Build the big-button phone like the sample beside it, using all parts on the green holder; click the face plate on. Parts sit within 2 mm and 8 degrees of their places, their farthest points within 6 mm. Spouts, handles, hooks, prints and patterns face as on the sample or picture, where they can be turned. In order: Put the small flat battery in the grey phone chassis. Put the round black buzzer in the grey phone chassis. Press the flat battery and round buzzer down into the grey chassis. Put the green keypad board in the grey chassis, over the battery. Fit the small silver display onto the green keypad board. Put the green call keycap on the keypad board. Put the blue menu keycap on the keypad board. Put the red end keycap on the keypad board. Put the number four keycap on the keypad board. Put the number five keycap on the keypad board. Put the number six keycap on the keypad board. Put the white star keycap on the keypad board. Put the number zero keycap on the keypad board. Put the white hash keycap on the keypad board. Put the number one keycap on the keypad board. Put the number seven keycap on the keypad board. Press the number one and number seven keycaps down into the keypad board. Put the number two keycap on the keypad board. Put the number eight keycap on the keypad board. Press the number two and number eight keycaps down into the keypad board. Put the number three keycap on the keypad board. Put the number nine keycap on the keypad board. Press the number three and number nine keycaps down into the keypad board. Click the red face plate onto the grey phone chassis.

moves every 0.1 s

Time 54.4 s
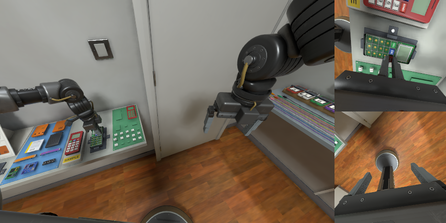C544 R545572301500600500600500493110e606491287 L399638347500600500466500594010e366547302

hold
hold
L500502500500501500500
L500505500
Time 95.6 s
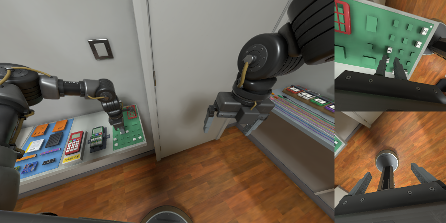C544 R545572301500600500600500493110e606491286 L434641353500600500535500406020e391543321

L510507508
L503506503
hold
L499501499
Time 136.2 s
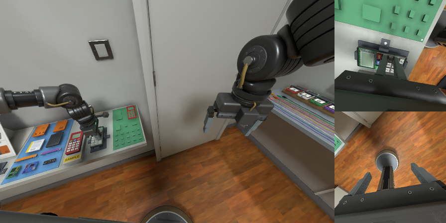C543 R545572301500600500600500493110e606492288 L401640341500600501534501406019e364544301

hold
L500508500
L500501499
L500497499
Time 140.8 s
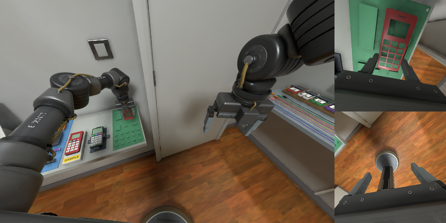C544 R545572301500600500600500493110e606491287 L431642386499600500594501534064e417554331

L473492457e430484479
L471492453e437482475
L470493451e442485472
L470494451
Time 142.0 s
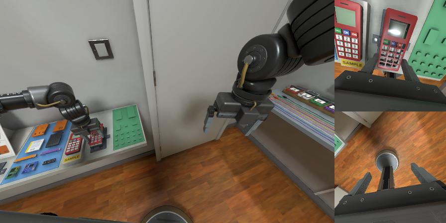C544 R545572301500600500600500493110e606491287 L399636336500600500594500534064e361546296

L497506496
L500506499
L500504500
hold
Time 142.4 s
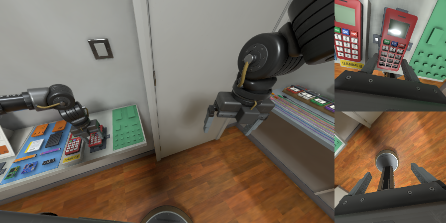C544 R545571301500600500600500493110e606491286 L398638335500600500594500534064e360546295

hold
hold
L501502500
L501505500
L500506500
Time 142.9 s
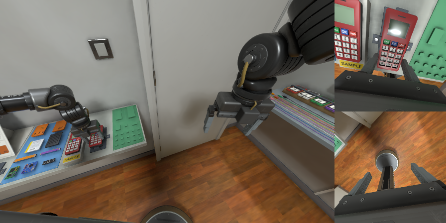C544 R545571301500600500600500493110e606491286 L399639336500600500594500534064e360547295

L500505499
L500503499
hold
L500502500500500500500
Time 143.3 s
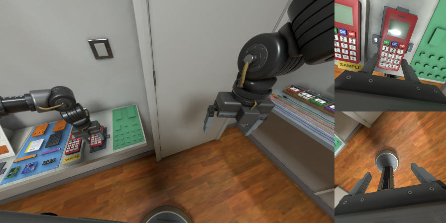C544 R545571301500600500600500493110e606491287 L398640336500600500594500534064e360548295

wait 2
L500501499
L500500499500500500510
L500500500500500500505
hold
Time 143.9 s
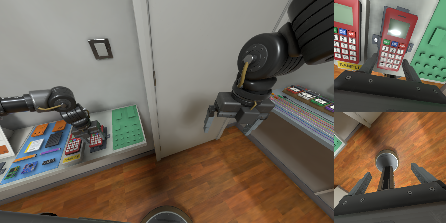C544 R545571301500600500600500493110e606491286 L399640335500600501594500534069e360548295

hold
L500499500
L500496500
L499493502
L494493515
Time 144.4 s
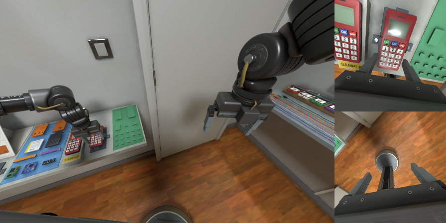C544 R545571301500600500600500493110e606491286 L398639336500600501594500534069e360547295

L490496528
L492499523
L497500510
hold
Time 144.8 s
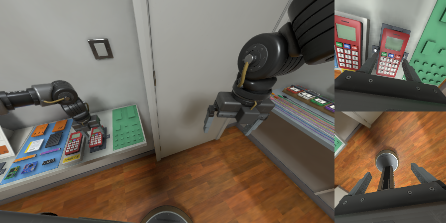C544 R545571301500600500600500493110e606491286 L396638343500600500594500534069e362546298

L500499499500500500488
hold
hold
hold
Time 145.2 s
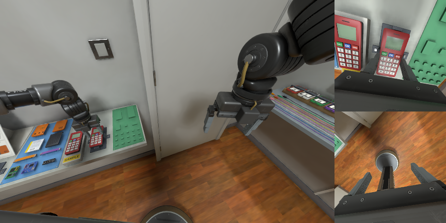C544 R545571301500600500600500493110e606491287 L396638344500600500594500534057e363546298

L500501500
L500503500
L500506500
L500508500
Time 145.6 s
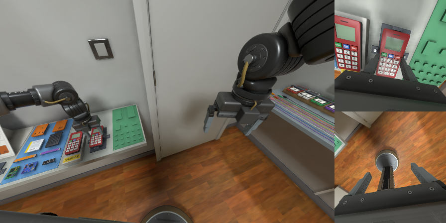C544 R545571301500600500600500493110e606491287 L396639344500600500594500534057e363547298

L499509501
L499512501
L498516502
L498517502
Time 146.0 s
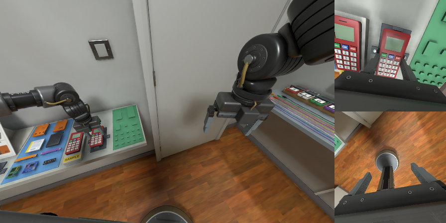C543 R545572301500600501600500493110e605491288 L395640345500600501594500534057e362548300

hold
hold
L499503501
L500488498499500500540
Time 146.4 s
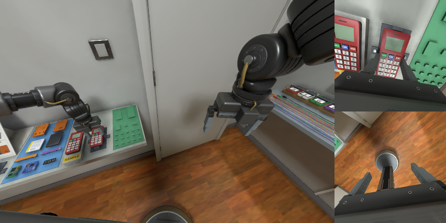C543 R545572301500600500600500493110e605491288 L395640345500600500594500534057e362548300

L503474492500500500540e495482492
L506465485501500500540e495472489
L508463479501500500540e495474488
L508466480500500500535e497475489
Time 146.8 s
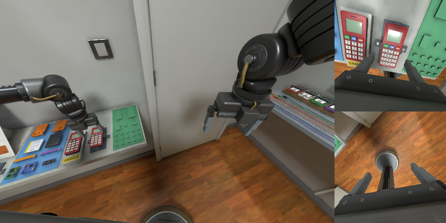C544 R545572301500600500600500493110e606491287 L397628339500600501594500534089e361540295

L504479489
hold
hold
L500501500
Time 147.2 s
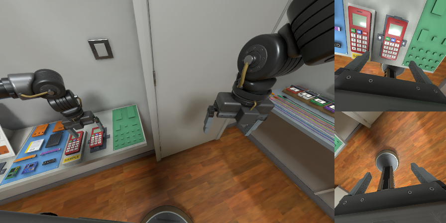C544 R545572301500600500600500493110e606491286 L398623336500600500594500535110e360536292

hold
hold
hold
hold
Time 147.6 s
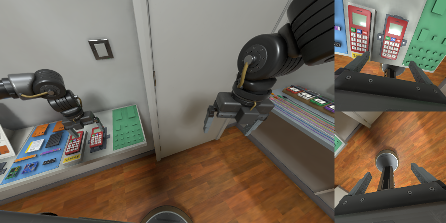C544 R545572301500600500600500493110e606491287 L398623336500600500594500534110e360536293

hold
hold
hold
hold
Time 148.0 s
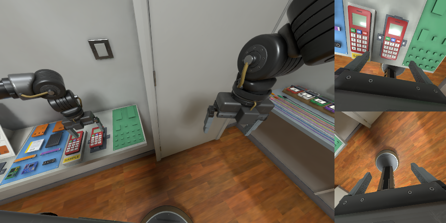C544 R545572301500600500600500493110e606491287 L398623336500600500594500534110e360536293

hold
hold
hold
hold
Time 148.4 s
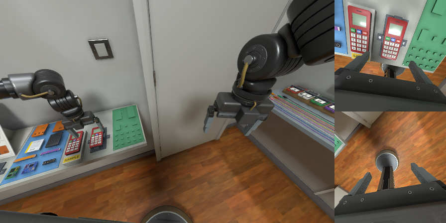C544 R545572301500600500600500493110e606491287 L398623336500600500594500534110e360536292

hold
hold
hold
hold
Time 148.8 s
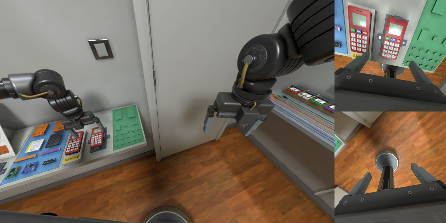C544 R545572301500600500600500493110e606491287 L398623336500600500594500534110e360536293

hold
hold
hold
hold
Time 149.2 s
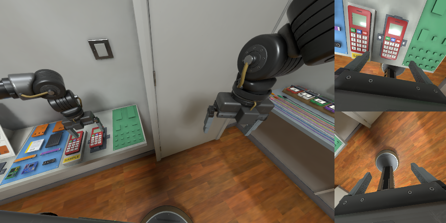C544 R545572301500600500600500493110e606491287 L398623336500600500594500534110e360536293

done
